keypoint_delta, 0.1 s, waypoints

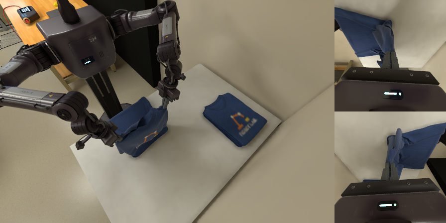R -217 660 280, 25 95 17, -69 5 73, 3. L -13 660 458, -20 95 -23, 63 -6 -78, 2. Base. Camera 942, 0 84 54, 100 0 0

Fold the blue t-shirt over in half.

R502475490498499516505496510 L510475498484499505489496497 B501500500
